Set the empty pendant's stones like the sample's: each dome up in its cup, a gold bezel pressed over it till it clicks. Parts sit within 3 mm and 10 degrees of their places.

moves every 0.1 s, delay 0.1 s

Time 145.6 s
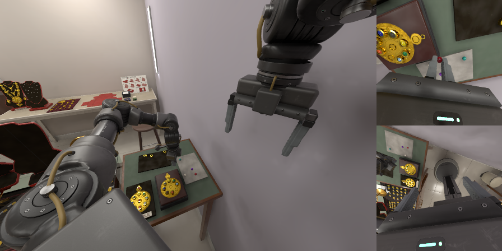C534 R539545308500600500578500437110e561471239 L481656378500600501519499598012e427560367

L484509471499518501500
L490509482500516500500
L495506491500510500500
hold
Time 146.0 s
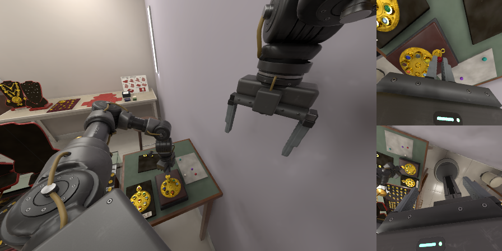C534 R539545308500600500578500437110e561471239 L473659366500600500543500590012e420561365

hold
L501500500
hold
L500503500
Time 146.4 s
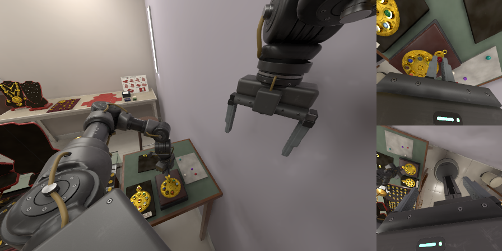C534 R539545308500600500578500437110e561471239 L473659365500600500546500589012e420562364

L500508500
L500510499
L500509500
L500506500
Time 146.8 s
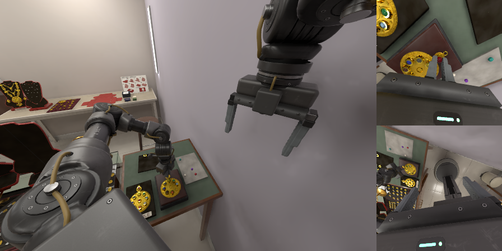C534 R539545308500600500578500437110e561471239 L473662365500600500546500589012e420563365

L500504500
L500502500500500500510
L500501500500500500506
hold
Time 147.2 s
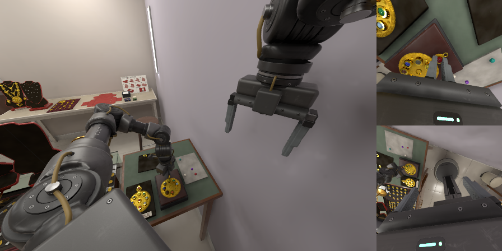C534 R539545308500600500578500437110e561471239 L473664365500600500546500589012e421564365

hold
hold
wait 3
L500494500
L499487502500500500511
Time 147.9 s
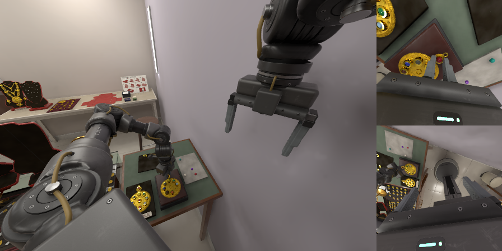C534 R539545308500600500578500437110e561471239 L473664365500600500546500589018e421564365

L492484510
L484487520
L476493531
L471497538
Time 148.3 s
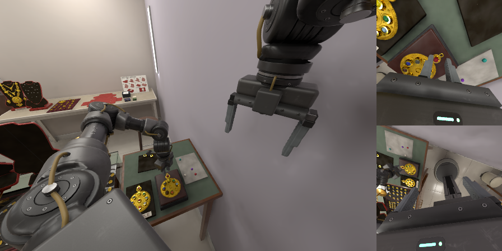C534 R539545308500600500578500437110e560471239 L469659369500600500545500589029e416561363

L468502541e487495494
L468505541
L469507541
L469509540
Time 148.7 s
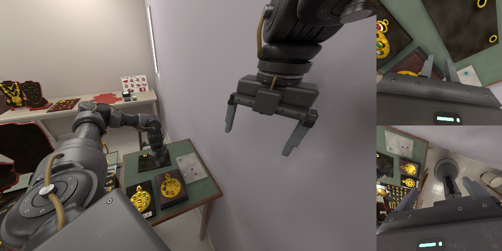C534 R539545308500600500578500437110e561471239 L457659386500600500546500589029e411560361

L469512540
L470514539
L473516537
L476516532
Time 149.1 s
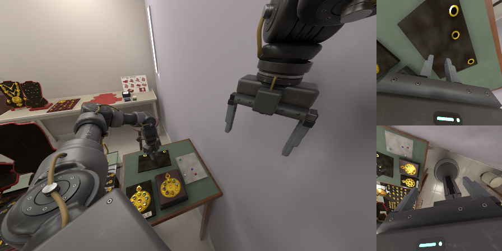C534 R539545308500600500578500437110e561471239 L445663403500600500546500589029e413562362

L483514523
L490511514
L495506506
hold
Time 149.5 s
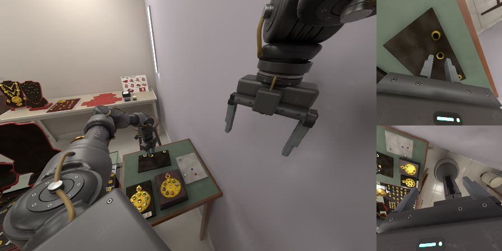C534 R539545308500600500578500437110e561471238 L437669413500600500546500589029e419566364

hold
hold
hold
L500506500
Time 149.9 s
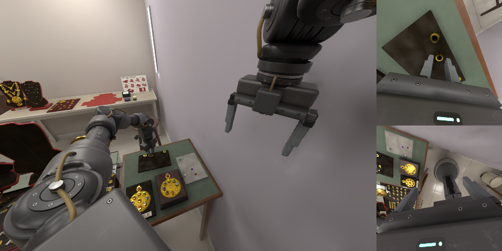C534 R539545308500600500578500437110e561471239 L436670413500600500546500589029e420567364

L500511499
L500510499
L501506500
hold
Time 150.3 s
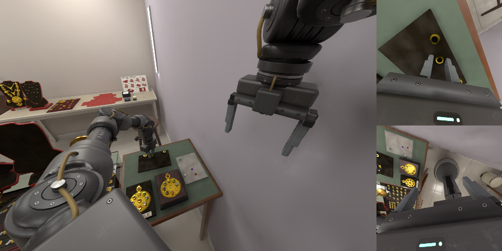C534 R539545308500600500578500437110e561471239 L436673413500600500546500589029e421569364

hold
hold
L500499500500500500471
hold
hold
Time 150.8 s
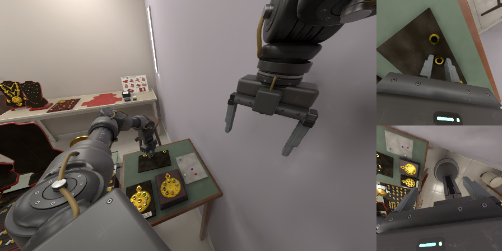C534 R539545308500600500578500437110e561471239 L436674413500600500546500589029e421569364

hold
hold
hold
L500496499
L500488499
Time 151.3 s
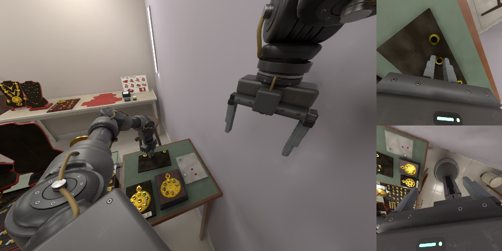C534 R539545308500600500578500437110e561471239 L436674413500600500546500589020e421569364

L504482495e491485497
L511480485
L519480475
L525480467
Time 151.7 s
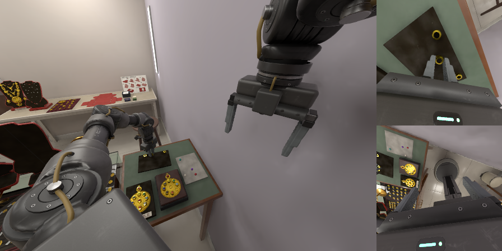C534 R539546308500600500578500437110e561471239 L438668411500600500545500589020e417565363

L529481462
L531484461
L531486460
L531487459e499494500
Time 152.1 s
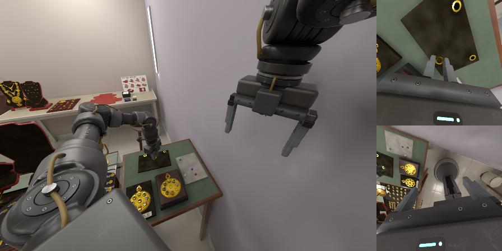C534 R539545308500600500578500437110e561471239 L450660396500600501546499589020e411561360

L531490459e505496503
L532492458e509497505
L531496459
L529500463
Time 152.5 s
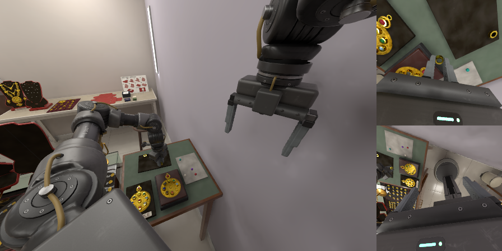C534 R539545308500600500578500437110e561471239 L462656379500600501545499589020e412559361

L524504470
L516507479
L509506488
hold
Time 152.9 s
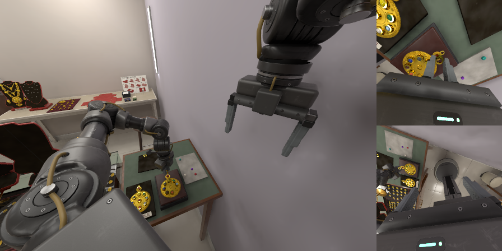C534 R539545308500600500578500437110e561471239 L472657366500600500545500589020e418561364

hold
hold
hold
L501507500
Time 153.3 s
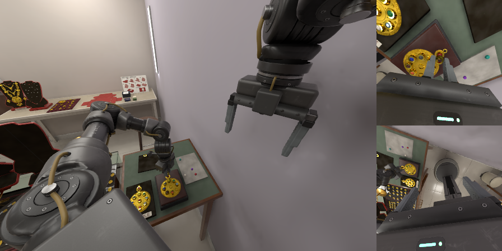C534 R539545308500600500578500437110e561471239 L473658365500600500546500589020e419561364

L500514500
L500514500
L500510500
L500506500
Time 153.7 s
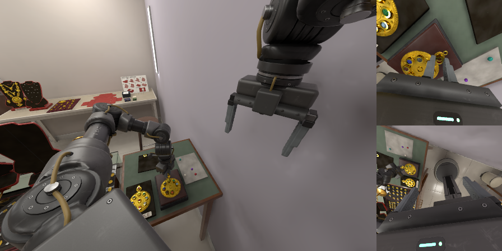C534 R539545308500600500578500437110e561471239 L473662365500600500545500589020e420563365

L500503499500500500510
L500502499500500500505
hold
hold
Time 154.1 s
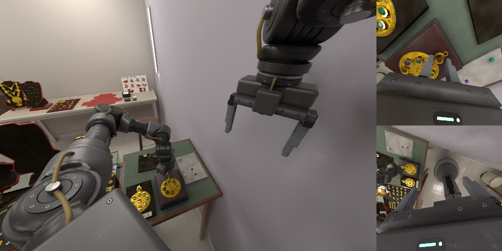C534 R539545308500600500578500437110e561471239 L473664365500600500546500589030e420564365

L499500500
hold
L500499500
L500493500
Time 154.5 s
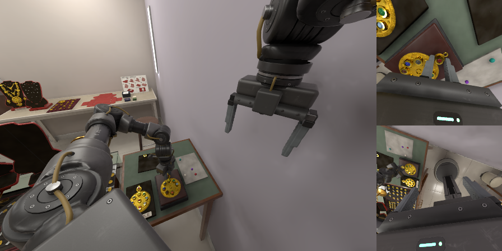C534 R539545308500600500578500437110e561471239 L473664365500600500546500589025e420564364

L500489500
L500491500
L501496500500500500488
L501500500
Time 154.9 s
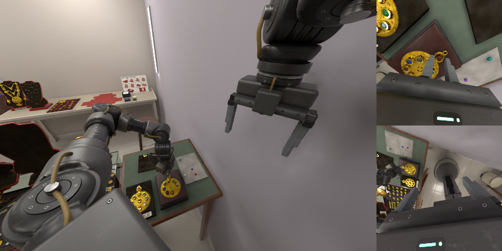C534 R539545308500600500578500437110e561471239 L473661365500600500545500589025e419563364

L501503500
L500504500
L500505500
L500507499
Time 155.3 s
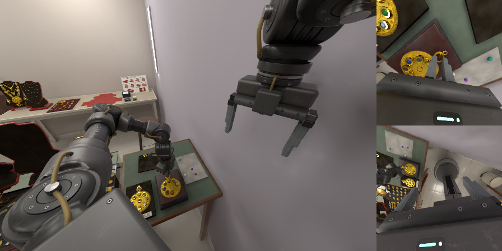C534 R539545308500600500578500437110e561471239 L473661365500600500546500589013e420563364

L500509499
L500512499e502503501
L500515499e503505501
L500515499e503505501
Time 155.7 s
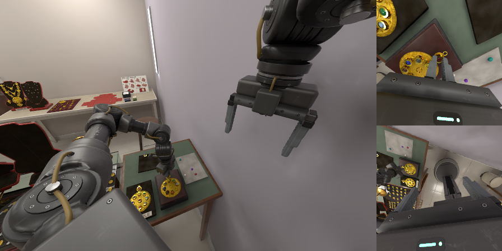C534 R539545308500600500578500437110e561472240 L473663366500600501545499589013e420564366

hold
hold
hold
hold
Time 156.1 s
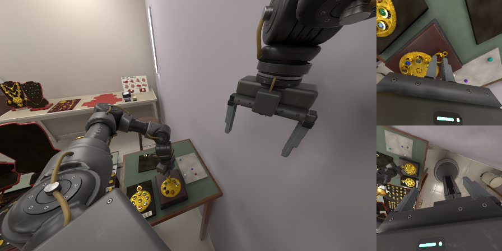C534 R539545308500600500578500437110e561472240 L473663367500600501545499589013e421563366

L500506499
L501498499
L501491499
L502483500500500499509
L510476501500498499500
